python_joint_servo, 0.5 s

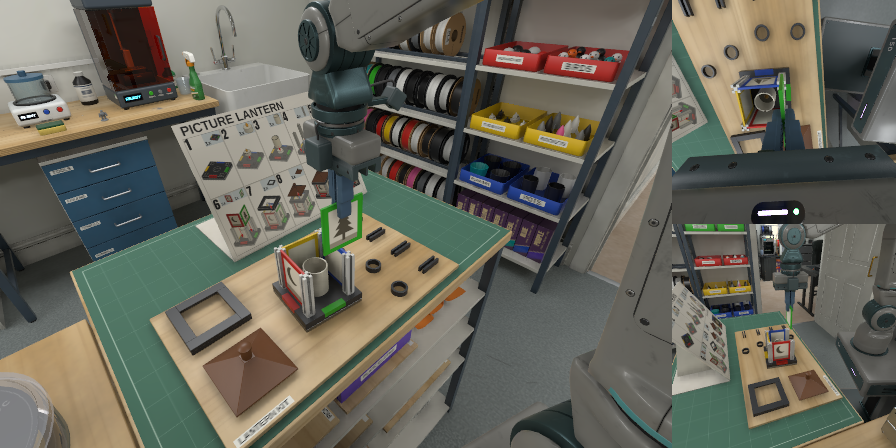R joints 7 2 14 111 -1 67 87, 444 48 218, 0 -1 -100, -98 -20 0, 3. Torso joints 434. Camera 49 236 492, 75 -34 -57, -43 -90 -2
arm.servo_j([0.118, 0.031, 0.252, 1.941, -0.016, 1.167, 1.512])
arm.gripper.move(0.003)
torso.move(0.434)

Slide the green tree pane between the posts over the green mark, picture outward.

arm.servo_j([0.074, 0.052, 0.285, 1.971, -0.017, 1.114, 1.603])
arm.gripper.move(0.000)
